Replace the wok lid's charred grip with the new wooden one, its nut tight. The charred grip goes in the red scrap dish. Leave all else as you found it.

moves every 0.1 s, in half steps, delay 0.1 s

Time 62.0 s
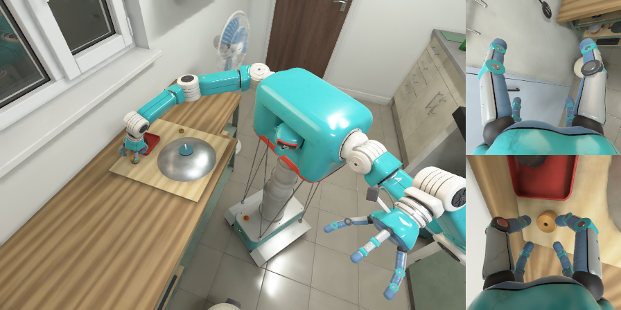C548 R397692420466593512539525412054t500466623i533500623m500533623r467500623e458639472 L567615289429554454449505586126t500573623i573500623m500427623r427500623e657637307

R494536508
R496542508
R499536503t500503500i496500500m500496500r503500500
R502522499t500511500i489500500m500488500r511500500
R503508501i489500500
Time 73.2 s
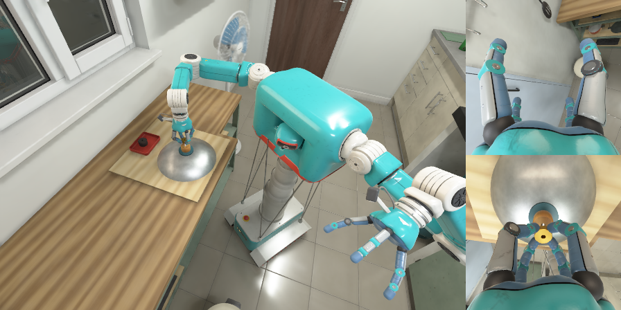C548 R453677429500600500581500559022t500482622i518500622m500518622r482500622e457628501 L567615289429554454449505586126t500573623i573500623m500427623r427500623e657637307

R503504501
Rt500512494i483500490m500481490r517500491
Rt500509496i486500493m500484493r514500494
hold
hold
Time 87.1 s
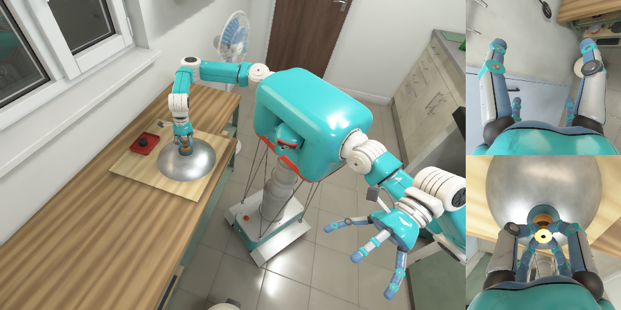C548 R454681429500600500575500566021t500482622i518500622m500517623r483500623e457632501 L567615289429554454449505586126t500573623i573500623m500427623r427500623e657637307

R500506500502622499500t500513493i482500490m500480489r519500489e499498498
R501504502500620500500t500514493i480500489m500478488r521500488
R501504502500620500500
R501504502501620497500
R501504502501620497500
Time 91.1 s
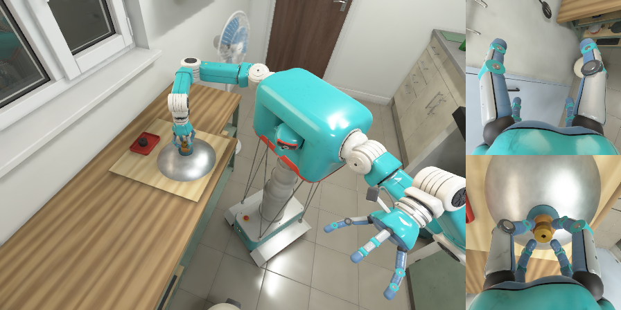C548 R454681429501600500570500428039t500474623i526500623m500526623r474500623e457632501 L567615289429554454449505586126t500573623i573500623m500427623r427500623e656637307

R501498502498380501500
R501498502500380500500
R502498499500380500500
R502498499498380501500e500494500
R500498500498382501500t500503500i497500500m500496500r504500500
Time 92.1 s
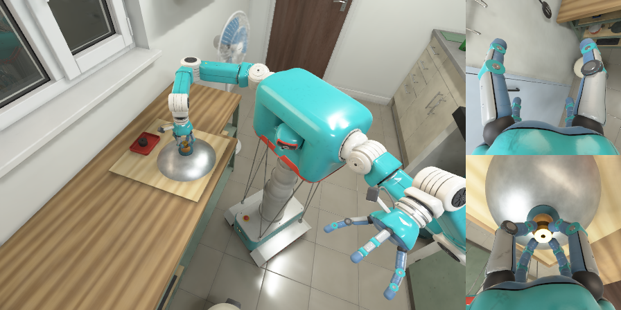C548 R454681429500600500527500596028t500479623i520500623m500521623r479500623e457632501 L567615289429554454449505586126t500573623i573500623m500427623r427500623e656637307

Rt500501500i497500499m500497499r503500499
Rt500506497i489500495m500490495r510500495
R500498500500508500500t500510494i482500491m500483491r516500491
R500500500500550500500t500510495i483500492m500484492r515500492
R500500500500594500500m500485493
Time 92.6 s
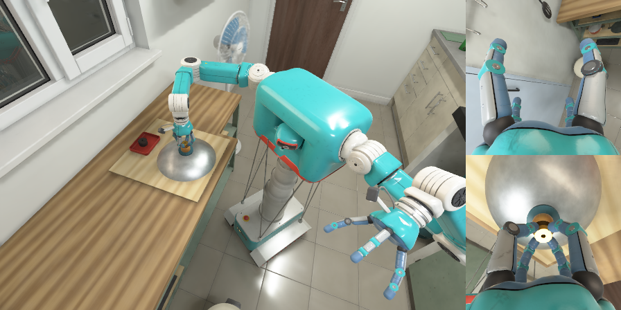C548 R454681429500600501529499596023t500481622i518500623m500518623r482500622e457632501 L567615289429554454449505586126t500573623i573500623m500427623r427500623e656637307

R501500502500616500500i485500493
R501502502500620500500e501498502
R501504502500618500500i484500492m500485493r515500493
R501504502500620500500t500511495i482500490m500483491r517500491
R501504502500620500500t500512494i480500489m500481490r519500490
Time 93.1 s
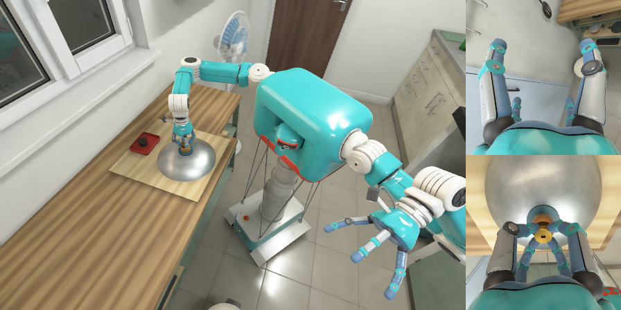C548 R454682429500600500596500528022t500482622i518500622m500517622r482500622e457632501 L567615289429554454449505586126t500573623i573500623m500427623r427500623e657637307

R501504502502620499500t500513494i479500489m500480489r520500489
R501504502502620499500
R501504502501620497500e500500500
R501504502499620498500
R501504502500622500500
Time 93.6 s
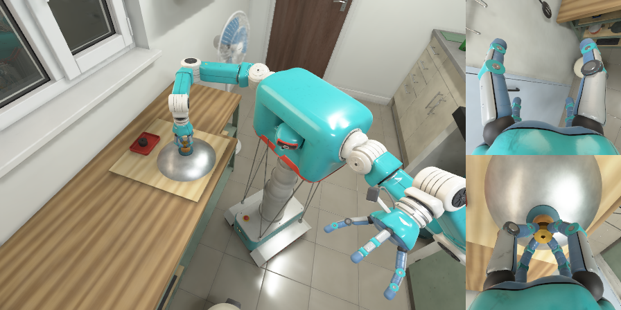C548 R454682429500600500567500426022t500482622i518500622m500517622r482500622e457633501 L567615289429554454449505586126t500573623i573500623m500427623r427500623e657637307

R501504502502620499500
R501504502502620499500
R503504501500620500500
R503504501500620500500e500502500
R503504501499620498500
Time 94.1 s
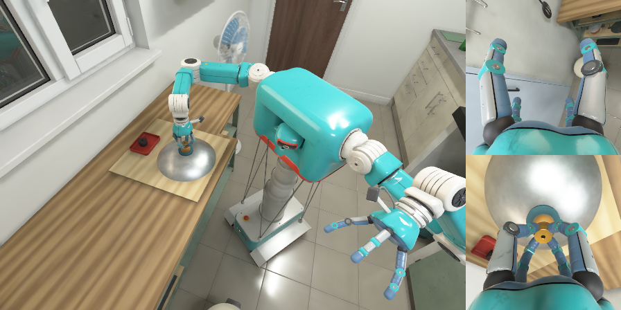C548 R453682429499600500463500407022t500482622i518500622m500517622r482500622e457633501 L567615289429554454449505586126t500573623i573500623m500427623r427500623e657637307

R503504501499620498500
R503504501499620498500
R503504501501620497500
R503504501501620497500e500498500
R503502501502620499500
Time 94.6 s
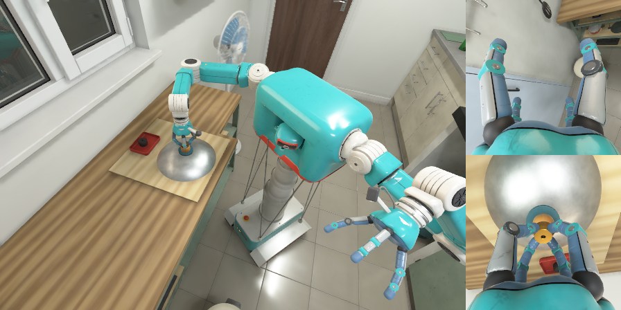C548 R453682429500600500400500504022t500482622i518500622m500517622r482500622e457633501 L567615289429554454449505586126t500573623i573500623m500427623r427500623e657637307

R503500501500620500500
R503500501500620500500t500510495i484500492m501485492r515500492
R503498501500620500500t500503499i494500498m500495498r505500498
R502496499500602500500t500499500i501500500m500501500r499500500
R502496499500520500500t500498500i502500500m500502500r498500500
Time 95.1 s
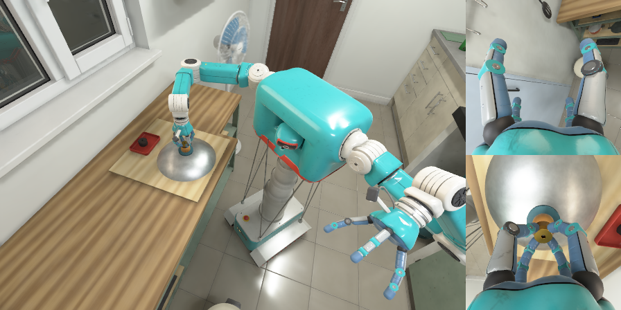C548 R454682429500600500458500591023t500481622i518500622m500518622r482500622e457634501 L567615289429554454449505586126t500573623i573500623m500427623r427500623e657637307

R501496502500432500500t500497500i503500500m500503500r497500500
R501496502500390500500t500496500i504500500m500503500r496500500
R500496500500382500500t500496500m500503500e499494498
R502496499500380500500t500498500i503500500m500503500r497500500
R501496502500378500500t500498500i503500500m500503500r497500500
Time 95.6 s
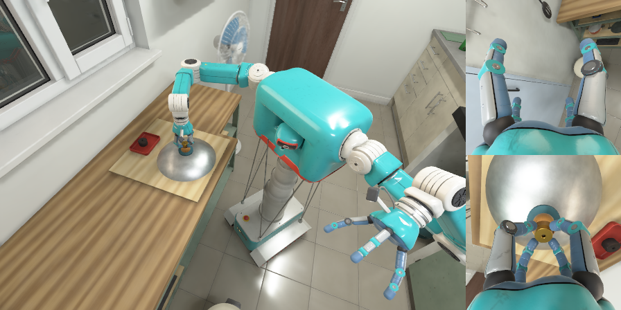C548 R453681429500600500410500543032t500476622i523500623m500522623r477500622e457633501 L567615289429554454449505586126t500573623i573500623m500427623r427500623e657637307

R501498502500380500500m500503500
R501498502498380501500t500498501r498500501
R502498499498380501500
R500498500500382500500e499494498
R500498500500380500500
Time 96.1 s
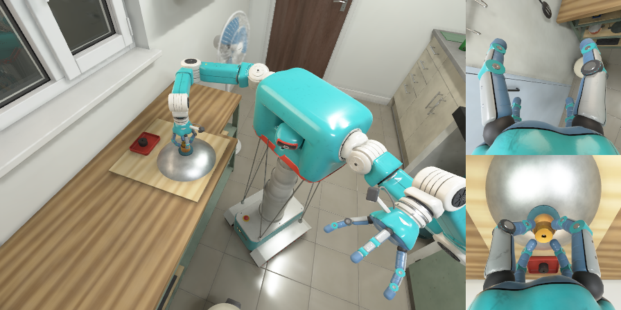C548 R454681429500600500422500438038t500474623i525500623m500526623r474500623e457633501 L567615289429554454449505586126t500573623i573500623m500427623r427500623e657637307

R501498502500380500500
R503498501498380501500
R502498499498380501500
R500498500501380502500
R500498500501380502500
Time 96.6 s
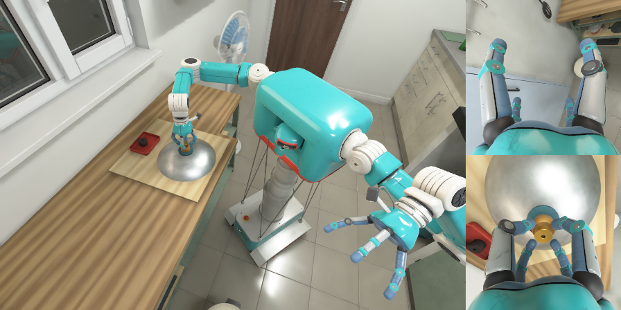C548 R454681429500600500521500402038t500474623i526500623m500526623r474500623e457633501 L567615289429554454449505586126t500573623i573500623m500427623r427500623e656637307

R503496501500380500500e499492498
R503496501500380500500
R500496500498380501500
R500498500498380501500
R501498502500382500500
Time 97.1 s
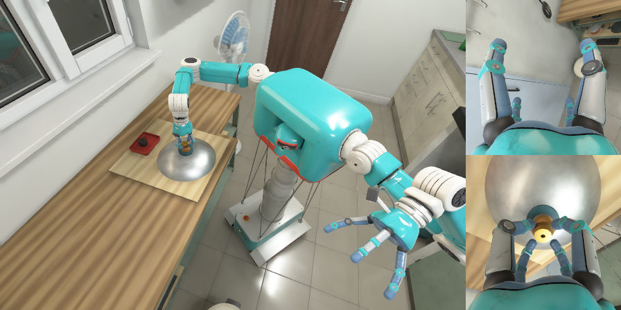C548 R454681429500600500597500476038t500474623i526500623m500526623r474500623e457633501 L567615289429554454449505586126t500573623i573500623m500427623r427500623e656637307

R503498501500380500500
R502498499500380500500
R500498500498380501500t500505500i497500501m500497501r505500500e500494500
R501498502498380501500i496500501m500491501
R503496501498388501500t500506500i496500500m500496500r506500500
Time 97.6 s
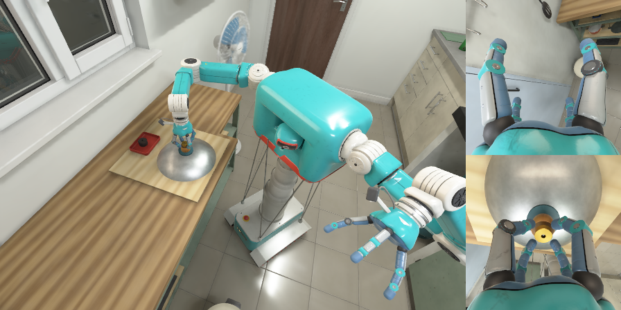C548 R453682429500600500564500577035t500476623i525500623m500525623r476500623e457632501 L567615289429554454449505586126t500573623i573500623m500427623r427500623e656637307

R503496501500430500500t500506500i494500500m500494500r506500500
Rt500503500i496500500m500498500r503500500
R500498500500496500500t500504497i493500497m500492497r506500497
Rt500510494i486500492m500484492r514500492
Rt500515492i479500488m500477487r522500488
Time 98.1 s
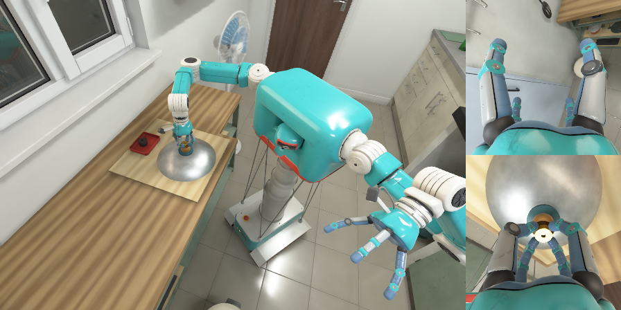C548 R454681429500600500527500596026t500480624i520500624m500519624r481500624e457632501 L567615289429554454449505586126t500573623i573500623m500427623r427500623e656637307

R500496500501508502500r521500488
R501498502501550502500t500514493r520500489
R503500501500594500500
R503500501500616500500
R503502501500620500500
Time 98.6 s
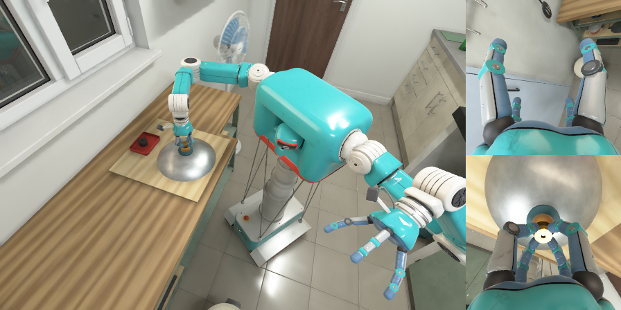C548 R454682429500600500559500581022t500482622i518500622m500517622r483500622e457633501 L567615289429554454449505586126t500573623i573500623m500427623r427500623e656637307

R501504502500620500500e500496500
R501504502500620500500
R501504502501620497500
R501504502501620497500
R503504501502622499500
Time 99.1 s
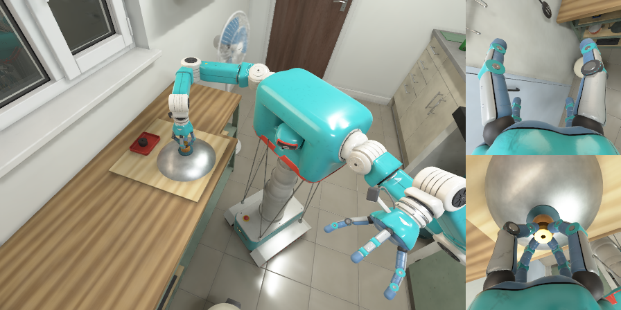C548 R453682429500600500599500483022t500482622i518500622m500517622r483500622e457633501 L567615289429554454449505586126t500573623i573500623m500427623r427500623e656637307

R503504501502620499500
R503504501499620498500
R503504501499620498500
R503504501502620499500
R503502501502620499500e500498500
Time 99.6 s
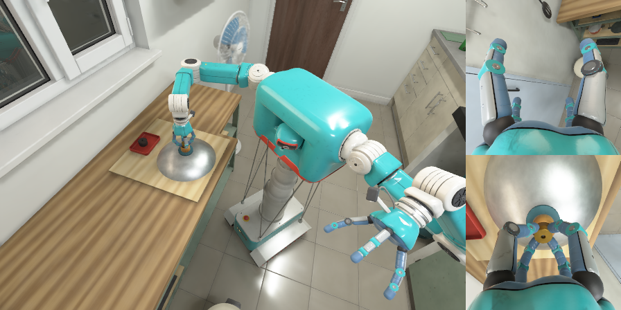C548 R453682429500600499516500401022t500482622i518500622m500517622r482500622e457634501 L567615289429554454449505586126t500573623i573500623m500427623r427500623e656637307

R503500501499620498500
R503500501499620498500t500510495i486499493m500484492r515499493
R503498501501622497500t500504499i495500498m500494498r505500498
R503496501502606499500t500499500i501500500m500501500r499500500
R503496501500524500500t500498500i502500500m500502500r498500500
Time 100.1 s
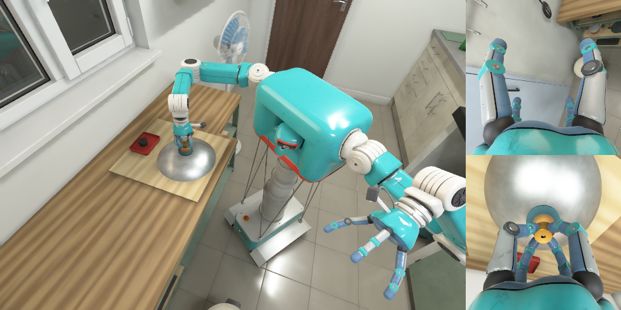C548 R453682429500600500419500441023t500481623i518500622m500518623r482500622e457634501 L567615289429554454449505586126t500573623i573500623m500427623r427500623e656637307

R503496501498438501500t500496500i503500500m500503500r497500500
R503496501498396501500t500495500i504500500m500503500r496500500
R500496500500388500500t500497500i504500500m500503500
R500496500500388500500i502500500m500502499e499494498
R500496500500388500500t500499500i502500500m500503500r497500500
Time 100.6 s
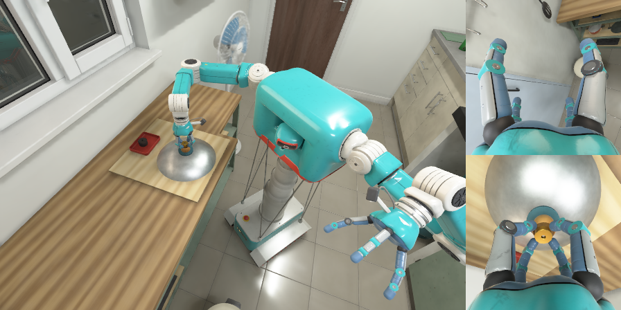C548 R454682429500600500470500405032t500476622i523500622m500522623r477500622e457634501 L567615289429554454449505586126t500573623i573500623m500427623r427500623e656637307

R501498502499388503500t500498500i502500500m500503500
R503498501498386501500t500498501i502500501
R503498501500388500500i502500501
R500498500500388500500t500503501i498500501m500497501r503500501
R500498500500388500500t500505500i496500501e499492498
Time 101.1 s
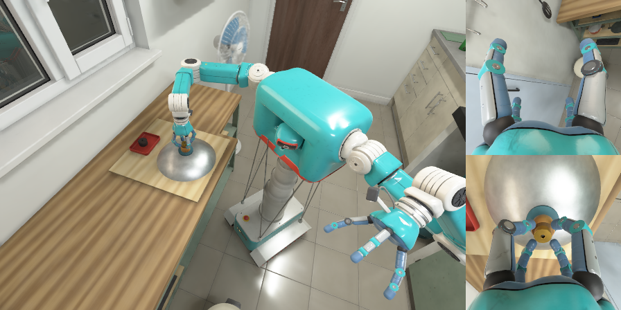C548 R454682429500600500560500420037t500474623i525500623m500525623r475500623e457634501 L567615289429554454449505586126t500573623i573500623m500427623r427500623e656637307

R501498502500394500500t500506499i495500500m500496500r504500500
R501496502499434503500t500506500i495500500m500494500r505500500
R502496499498476501500i494500500m500494500r505500500
R502498499500496500500t500500499i498500499m500498499r501500499
Rt500504497i493500496m500493496r507500496
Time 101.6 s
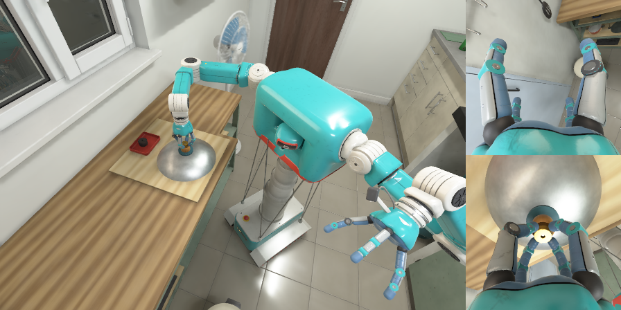C548 R453681429500600500598500479025t500481624i519500624m500519624r480500624e457633501 L567615289429554454449505586126t500573623i573500623m500427623r427500623e656637307

R502498499500508500500t500510494i486500492m500486492r515500492
R500498500500546500500t500516492i478500488m500478488r522500488
R500498500500588500500t500520489i474500484m500474484r527500484
R501500502500608500500i474500483m500474483r527500483
R503502501500610500500m500474483
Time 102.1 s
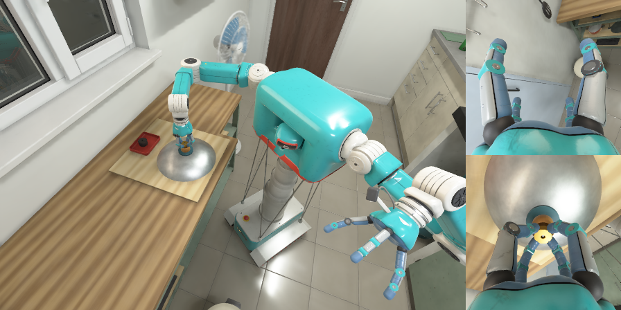C548 R453682429500600500585500448021t500483622i517500621m500517622r482500622e457633501 L567615289429554454449505586126t500573623i573500623m500427623r427500623e656637307

R503502501500598500500
R501504502500584500500t500519489
R501506502502576499500
R501506502501572497500
R501508502499556498500
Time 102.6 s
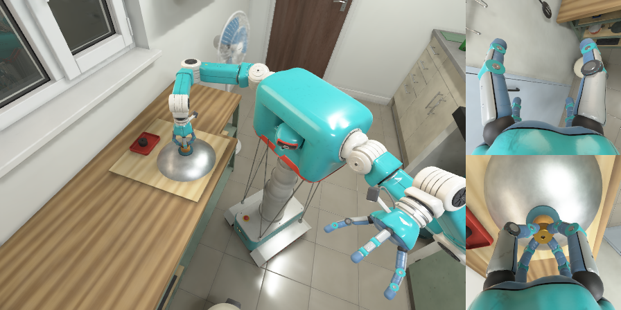C548 R454682429499600500516500401020t500483622i516500621m500517621r482500621e457634501 L567615289429554454449505586126t500573623i573500623m500427623r427500623e656637307

R501508502500538500500e500496500
R501508502502528499500e500498500
R500498500500494500500e501508502
Re501508502
Ri475499485r526499484
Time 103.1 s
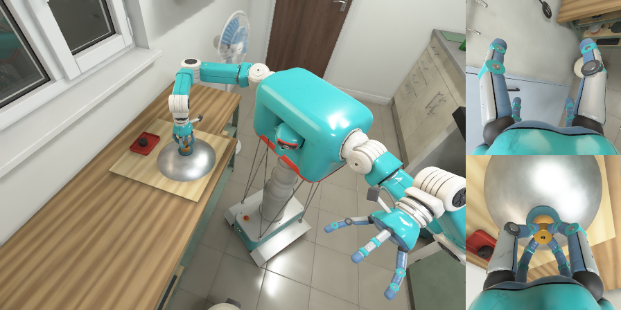C548 R453682429499600500492499400020t500483622i516500621m500517621r482500621e457635501 L567615289429554454449505586126t500573623i573500623m500427623r427500623e657637307

R500498500500500500500
hold
Rt500513493i483499491m500482490r518499490
Rt500503498i495500498m500495498r505500498
Rt500499500i501500500m500501500r499500500
Rt500498500i502500500m500502500r498500500
Rt500497500i503500500m500503500r497500500
Rt500495500i505500500m500505500r495500500
Rt500493501i507500501m500506501r494500501
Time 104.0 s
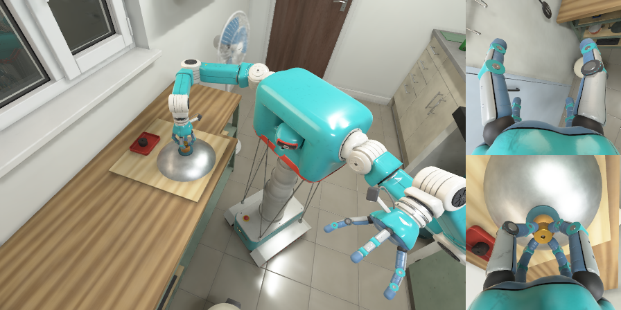C548 R453682429499600500493499400026t500480622i519500622m500519622r480500622e457634501 L567615289429554454449505586126t500573623i573500623m500427623r427500623e657637307

Rt500495501m500506501r495500501
Rr496500501
hold
Rt500499500
R501496502i501500500
R501486502t500496500i504500500m500504500r497500500
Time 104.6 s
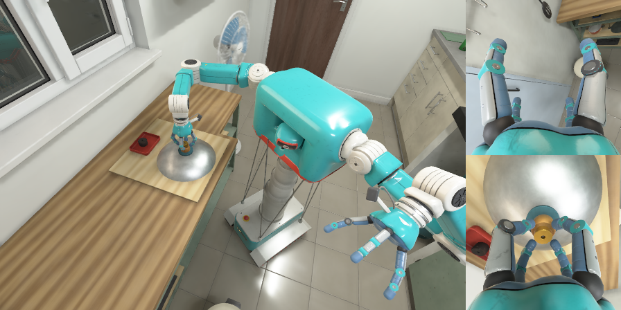C548 R453682429499600500492499400039t500473623i526500623m500526623r473500623e457634501 L567615289429554454449505586126t500573623i573500623m500427623r427500623e657637307

R503458501t500497500
R505432503499500503500t500494500i506500500m500506500r494500500
R511426509492500509500t500496500
R519434515486500517500t500495500i506500500m500506500r494500500
R525450519482500524500
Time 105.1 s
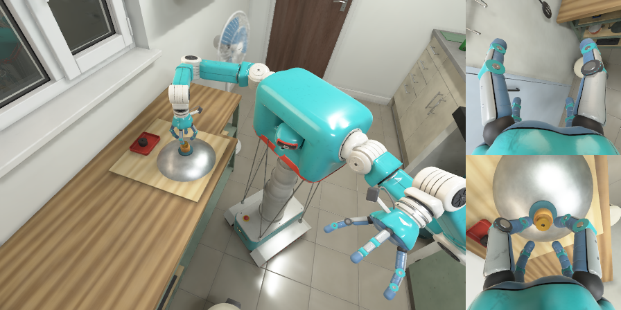C548 R455669430495600496493495400051t500467623i532500623m500532623r468500623e458627505 L567615288429554454449505586126t500573623i573500623m500427623r427500623e657637307

R527460521480500529500t500496500i505500500m500505500r495500500
R529466520478500530500t500497500
R527470521479500527500t500497500i503500500m500503500r497500500
R522476518482500522500t500498500r498500500
R516482512488500516500
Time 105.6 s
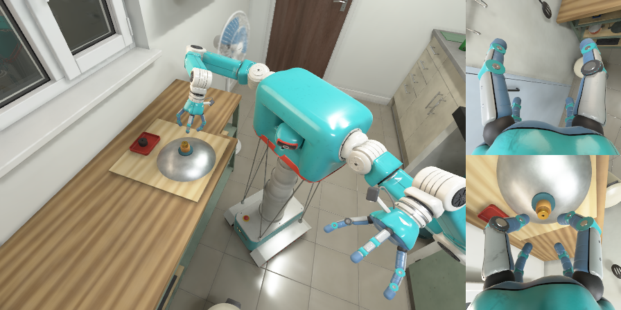C548 R461659435470593477496475403061t500462623i537500623m500537623r463500623e462622517 L567615289429554454449505586126t500573623i573500623m500427623r427500623e657637307

R508490506494500508500
R503494501
hold
hold
hold
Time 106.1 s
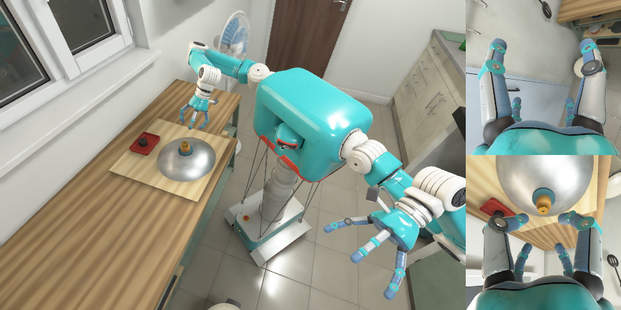C548 R462658436465590473498471404063t500462623i538500623m500538623r462500623e463621519 L567615289429554454449505586126t500573623i573500623m500427623r427500623e657637307

hold
hold
hold
hold
hold
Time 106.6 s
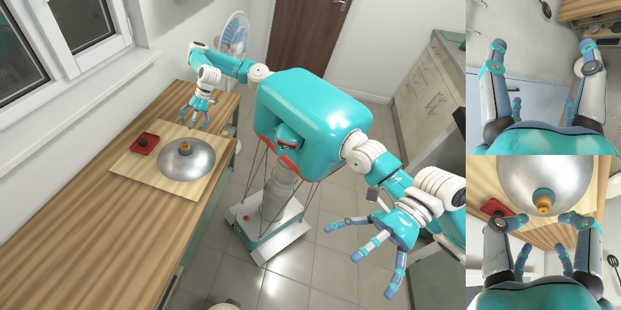C548 R462658436465590473498471404063t500462623i538500623m500538623r462500623e463621519 L567615289429554454449505586126t500573623i573500623m500427623r427500623e657637307

done
